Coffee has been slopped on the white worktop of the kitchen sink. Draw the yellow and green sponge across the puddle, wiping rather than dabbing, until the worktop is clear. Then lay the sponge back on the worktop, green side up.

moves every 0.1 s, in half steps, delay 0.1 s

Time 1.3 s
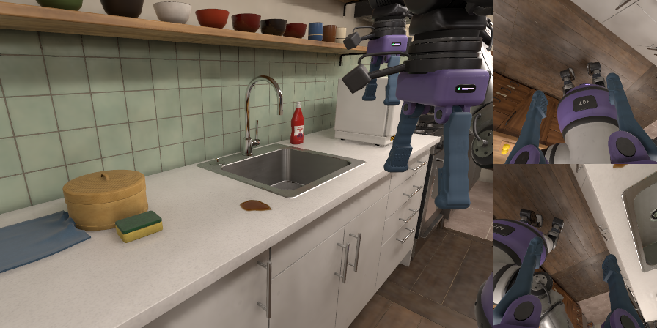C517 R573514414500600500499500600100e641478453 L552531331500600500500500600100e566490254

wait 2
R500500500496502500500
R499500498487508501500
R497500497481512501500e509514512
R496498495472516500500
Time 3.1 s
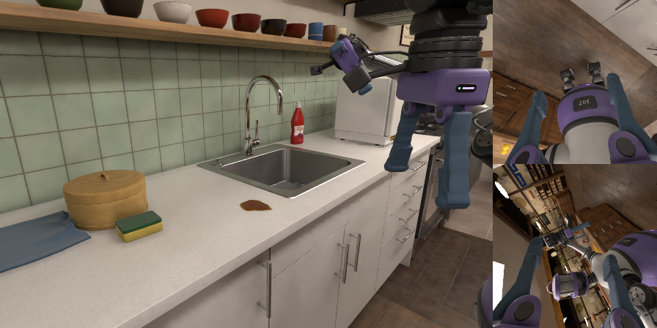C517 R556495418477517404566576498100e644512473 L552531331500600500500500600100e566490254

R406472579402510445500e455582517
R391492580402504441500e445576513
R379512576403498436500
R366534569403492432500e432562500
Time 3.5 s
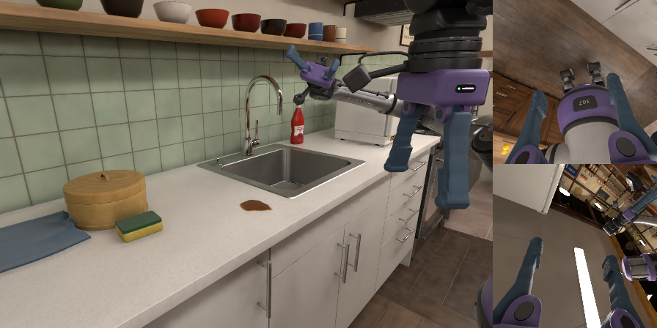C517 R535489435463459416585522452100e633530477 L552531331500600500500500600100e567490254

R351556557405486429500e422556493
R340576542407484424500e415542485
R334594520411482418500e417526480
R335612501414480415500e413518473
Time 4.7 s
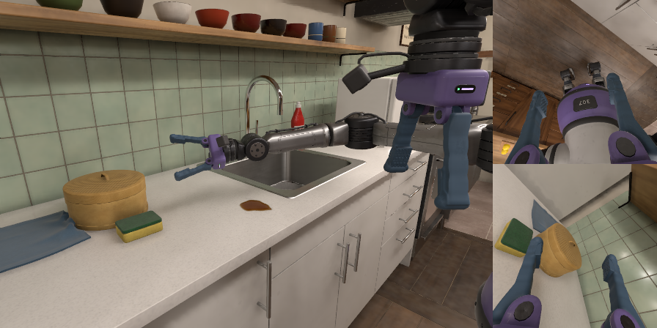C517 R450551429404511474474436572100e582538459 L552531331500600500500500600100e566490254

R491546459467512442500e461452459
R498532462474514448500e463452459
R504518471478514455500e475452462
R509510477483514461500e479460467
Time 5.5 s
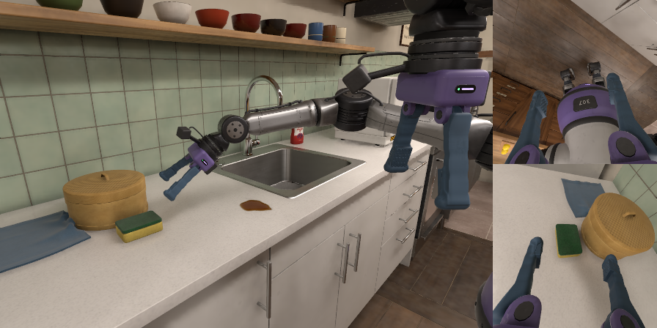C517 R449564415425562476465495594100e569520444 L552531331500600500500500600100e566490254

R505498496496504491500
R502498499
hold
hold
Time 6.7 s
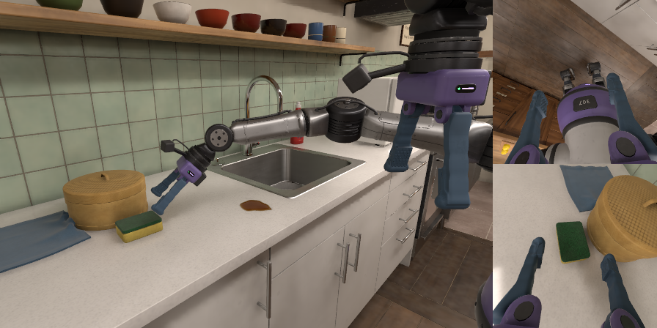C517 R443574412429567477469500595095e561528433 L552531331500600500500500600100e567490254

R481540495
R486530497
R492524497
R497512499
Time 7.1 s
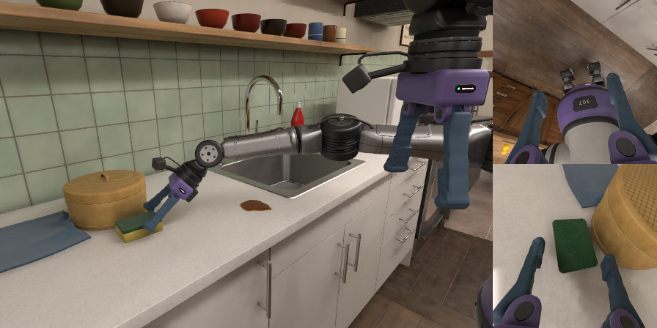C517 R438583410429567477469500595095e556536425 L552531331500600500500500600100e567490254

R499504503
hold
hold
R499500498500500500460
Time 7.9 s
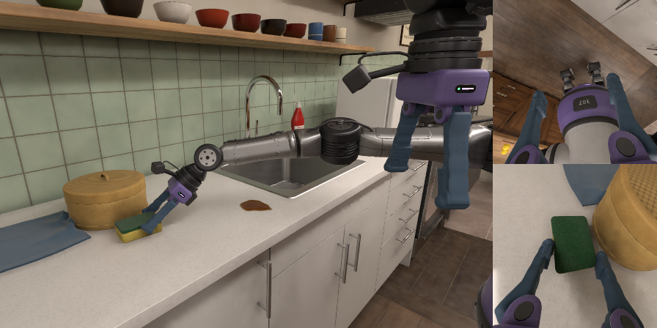C517 R437584410429567477469500595057e556538424 L552531331500600500500500600100e566490254

hold
hold
hold
R503500501
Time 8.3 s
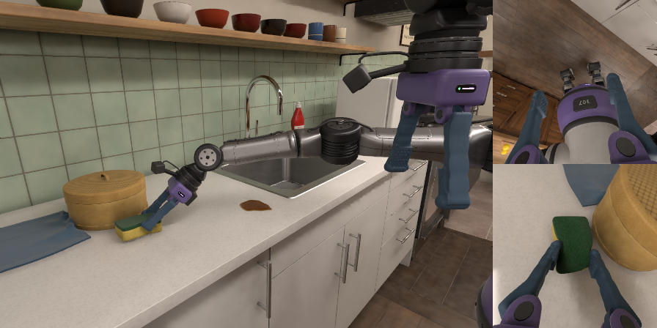C517 R438584410429567477469500595044e556538424 L552531331500600500500500600100e566490254

R510490505e507478519 Le500500500
R521476511
R536462522
R551456534500498500500
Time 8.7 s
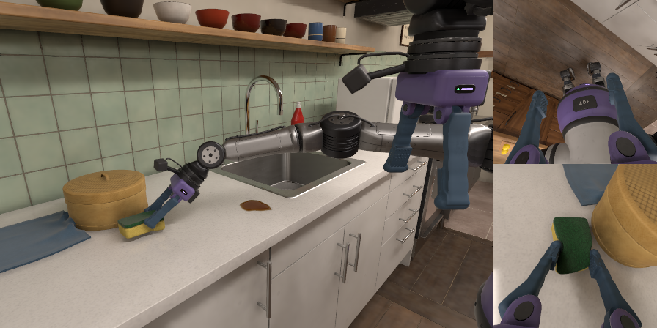C517 R440582411429567477469500595044e558533429 L552531331500600500500500600100e566490254

R560462550499494498500
R563472564499492498500
R560484573500490500500e559492571
R559494580500488500500e557504564
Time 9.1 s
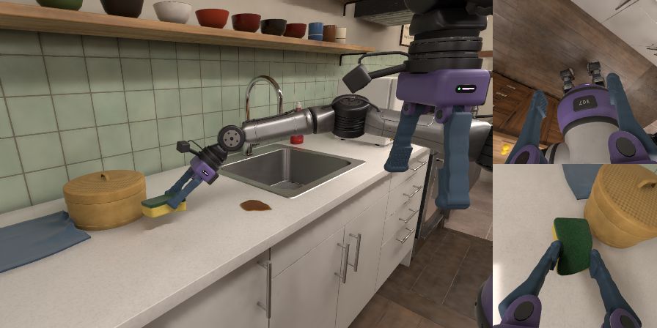C517 R452574421430567475466500594044e570525446 L552531331500600500500500600100e566490254

R557498581500488500500
R555500582499488498500
R555500582499486498500
R555500582500486500500
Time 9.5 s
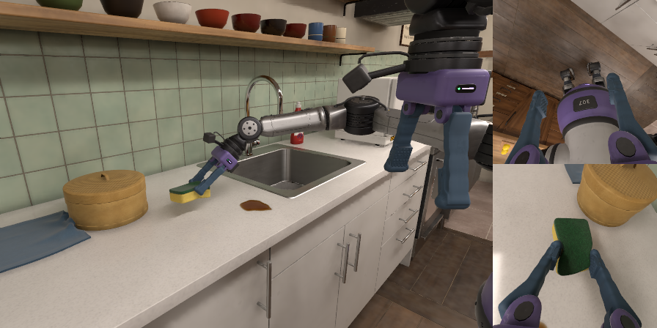C517 R465573439432567469458500591044e582528459 L552531331500600500500500600100e566490254

R555500582500488500500
R556502579500488500500e540508525
R556506568500490500500
R553512555500492500500
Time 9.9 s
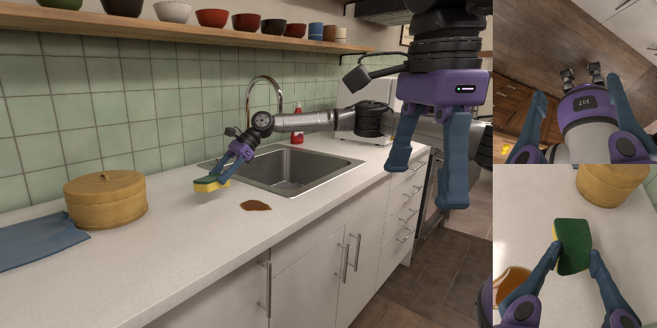C517 R478573457436567462449500586044e592531466 L552531331500600500499500600100e566490254

R551522532
R545530513499496498500
R535530497
R525524488
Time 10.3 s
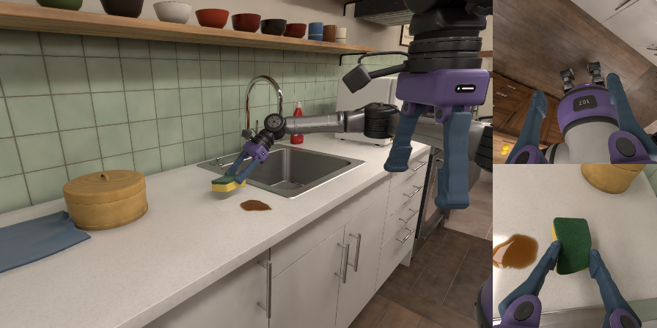C517 R489578465438567460446500584044e602534471 L552531331500600500500500600100e566490254

R514514491
hold
hold
hold
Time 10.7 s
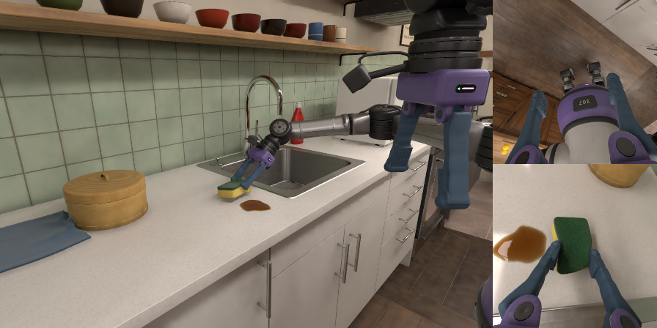C517 R493581464438567459445500584044e605535472 L552531331500600500500500600100e566490254

R509514490
R520528480
R529524474
R535514467
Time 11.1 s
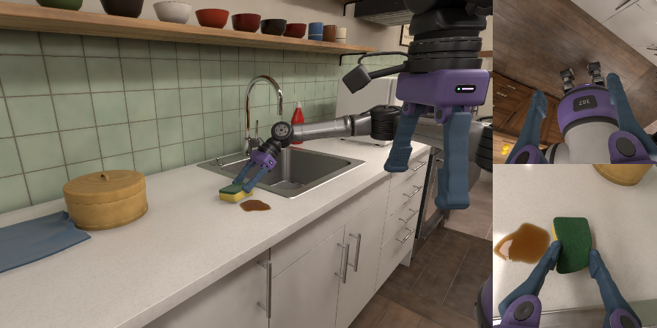C517 R495584461438567459445500584044e607535473 L552531331500600500500500600100e566490254

R540510463
R541506463
R541506461
R541506461
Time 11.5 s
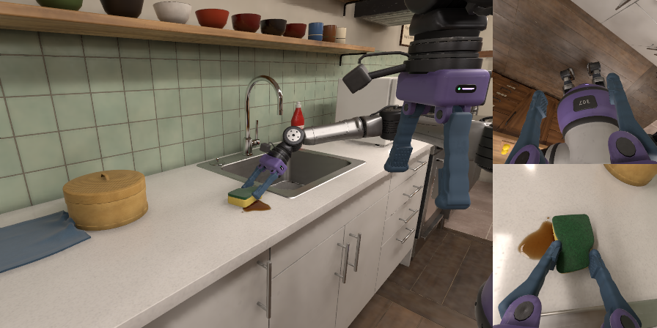C517 R503585454437567460446500584044e616536476 L552531331500600500500500600100e566490254

R541506461
R541504463
R540504463
R536504460
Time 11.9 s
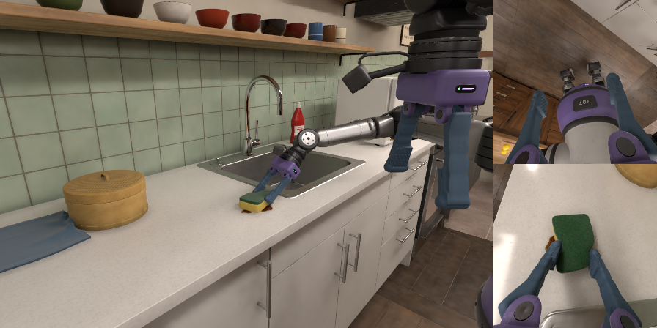C517 R511585446437567460446499584044e625537477 L552531331500600500500500600100e566490254

R524504457
R510506458
R486506463
R467504474
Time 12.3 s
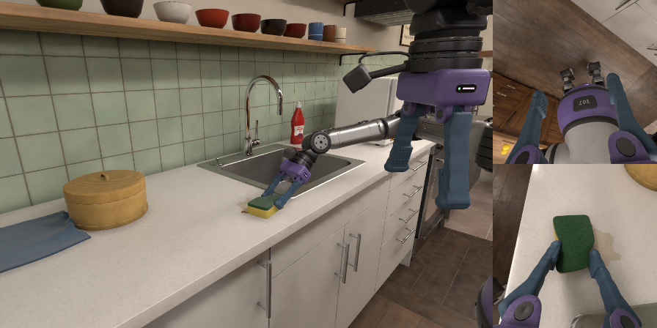C517 R516585437437567460446500584044e628537477 L552531331500600500500500600100e566490254

R458504497
R456504519
R456504532e466492494
R459504537e466490494 Le499496498
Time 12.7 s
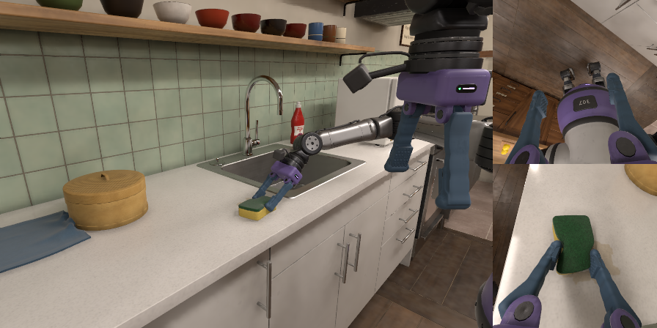C517 R508585436438567459445500584044e620536476 L552531331500600500500500600100e566490254

R459506539e469496491
R459504539e467500491
R459504539e464498490
R460502541e463496488
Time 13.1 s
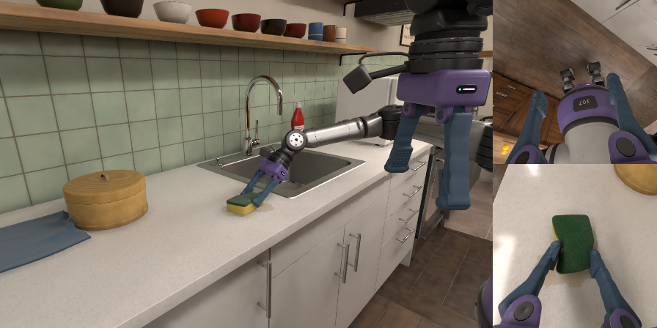C517 R500585444438567459445501583044e612535475 L552531331500600500499500600100e567490254

R461490538
R462478536
R459466528501506502500
R457460516501510502500
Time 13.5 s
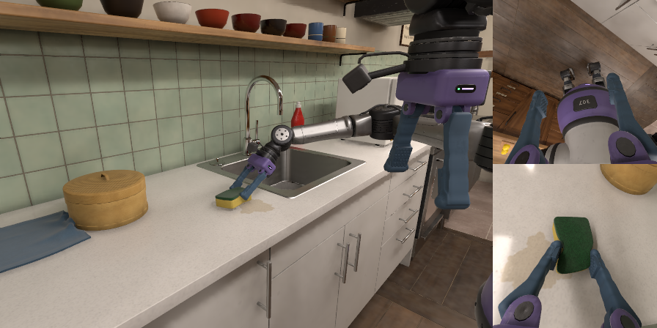C517 R492583452438567459445501583044e605535472 L552531331500600500500500600100e567490254

R450466491502512499500
R438474466500512500500
R430482445500512500500
R429488433500512500500e436478460
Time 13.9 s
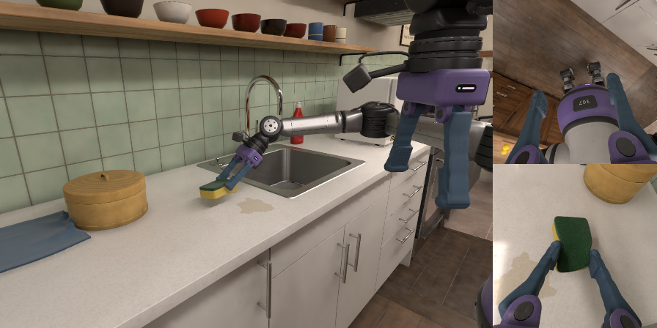C517 R480576450435567464452501588044e596532468 L552531331500600500500500600100e567490254

R433490431501512502500
R443492440501512502500
R458496456501512502500
R469496469500510500500
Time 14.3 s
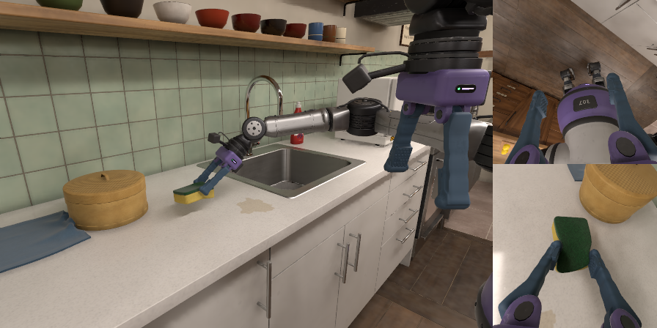C517 R466574436432567470460500591044e582528459 L552531331500600500500500600100e567490254

R483498483500506500500
hold
hold
hold
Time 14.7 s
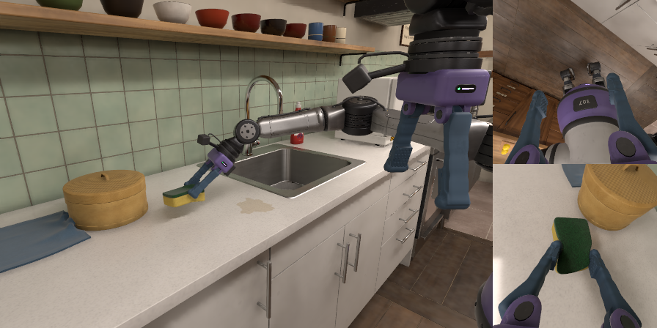C517 R461573432431567473464500593044e578527456 L552531331500600500500500600100e567490254

hold
R491500488500502500500
R480500476
R466500457502502499500
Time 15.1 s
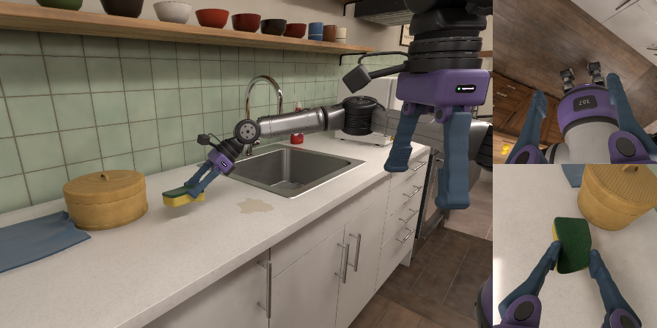C517 R460573431430567474465500594044e578527455 L552531331500600500499500600100e567490254

R458502445500504500500
R451504439500504500500e450498442
R447508441500504500500e448498432
R452520448501504502500e455514438
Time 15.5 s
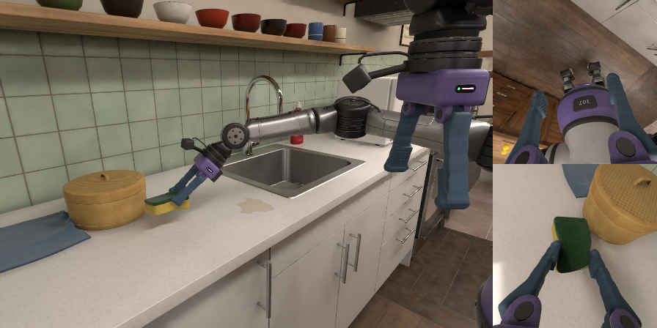C517 R452574420430567475467500594044e569527445 L552531331500600500500500600100e567490254

R460532462
R470538477500502500500
R478538487
R486530492
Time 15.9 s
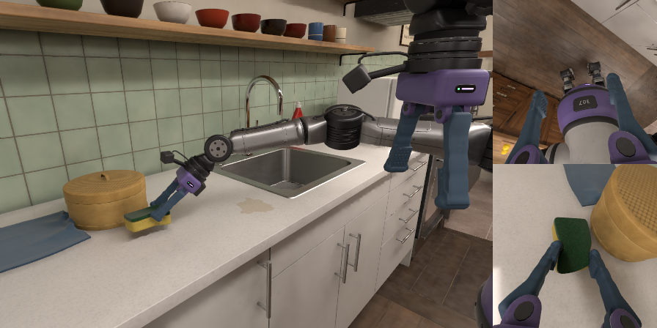C517 R442580411430567477469500595044e560532433 L552531331500600500500500600100e567490254

R490522497
R496510500
hold
hold
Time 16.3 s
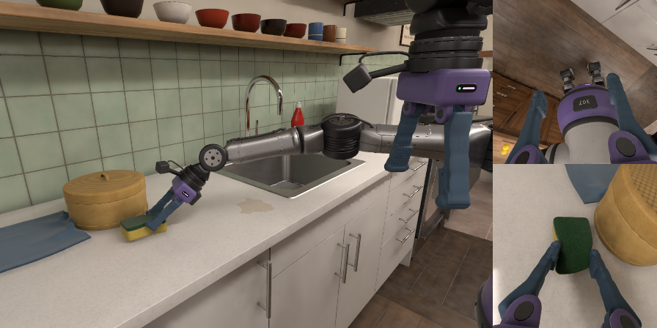C517 R440584410429567477469500595044e558536429 L552531331500600500500500600100e567490254

R498504501500500500540
R500504500500500500540
R500504500500500500540
R501502502500500500540
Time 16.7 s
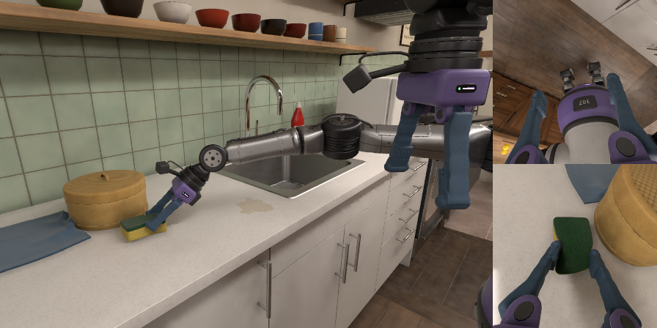C517 R440584410429567477469500595045e558536429 L552531331500600500500500600100e567490254

R500502500500500500528
hold
hold
hold
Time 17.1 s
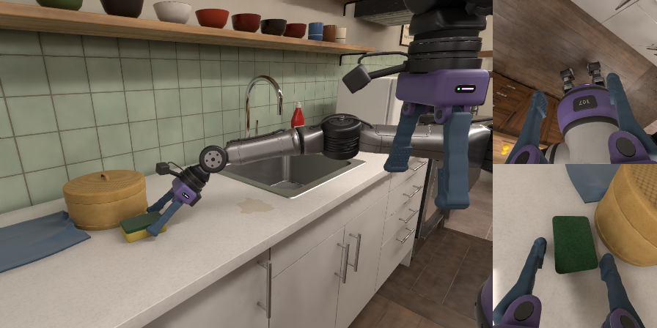C517 R440585410429567477469500595090e558536429 L552531331500600500500500600100e567490254

R501496502
R503482501
R507462502
R514440503
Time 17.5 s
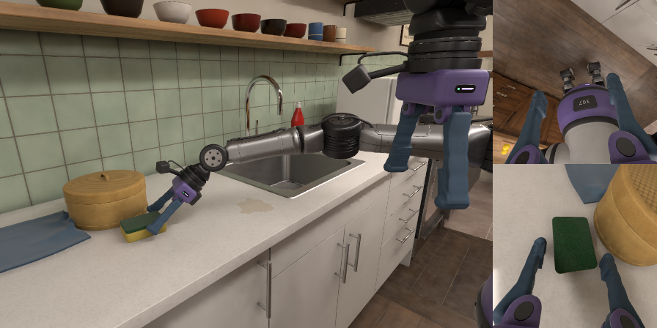C517 R440583410429567477469500595090e559535429 L552531331500600500500500600100e567490254

R522422502e520444531
R532414499e528432534
R541412495
R543422494
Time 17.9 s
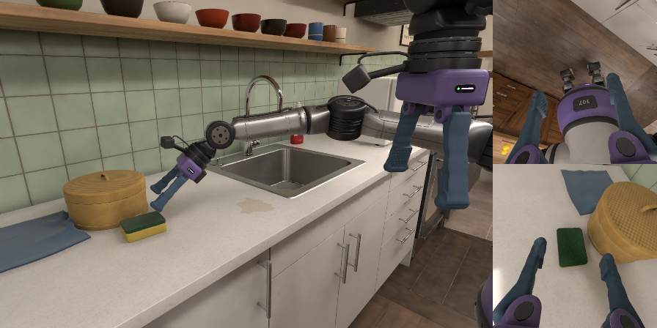C517 R445567410429566477469500595090e563523436 L552531331500600500500500600100e566490254

R538434494
R530450495
R522464496
R512482498
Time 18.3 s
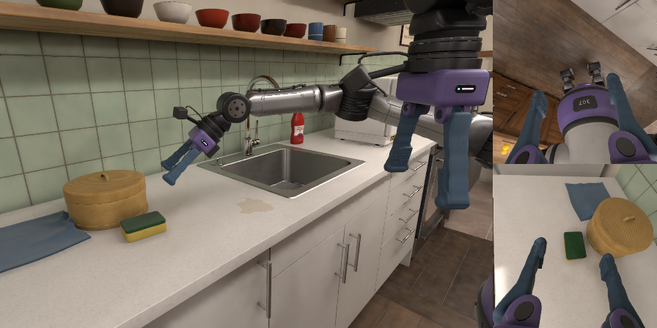C517 R454552409429566477469500595090e570514443 L552531331500600500500500600100e566490254

hold
hold
hold
hold
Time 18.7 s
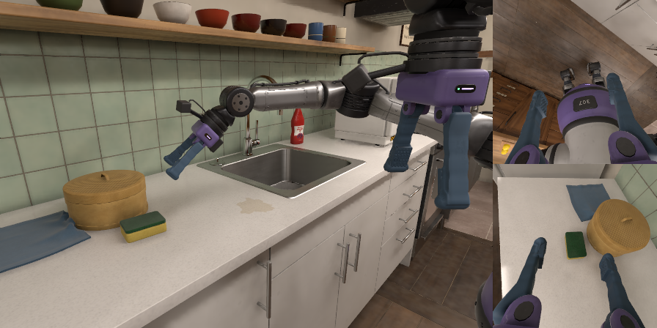C517 R455550409429567477469500595090e571512444 L552531331500600500500500600100e566490254

hold
hold
hold
hold
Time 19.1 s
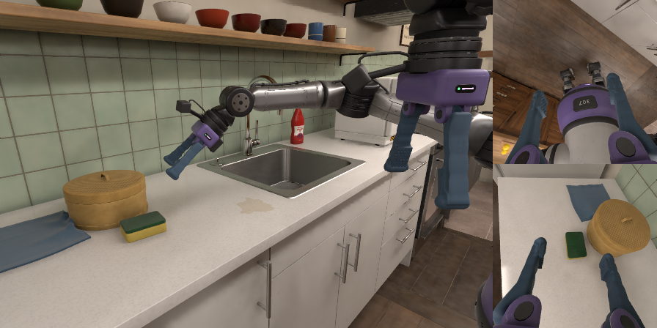C517 R455550409429567477469500595090e571512444 L552531331500600500500500600100e566490254

R500498500
hold
hold
hold
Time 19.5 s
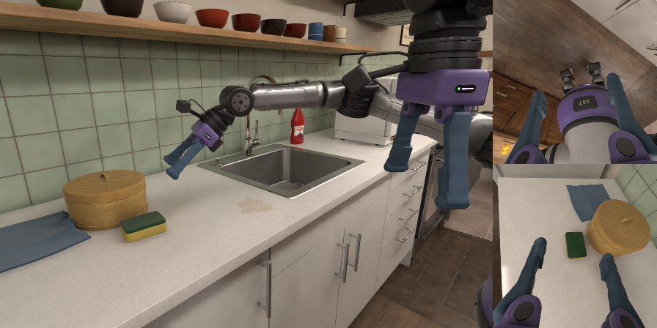C517 R455550409429567477469500595090e571512444 L552531331500600500500500600100e566490254

hold
hold
hold
hold
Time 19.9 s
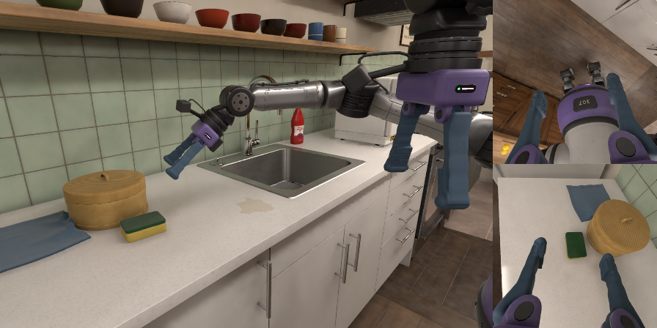C517 R455550409429567477469500595090e571512444 L552531331500600500500500600100e566490254

done
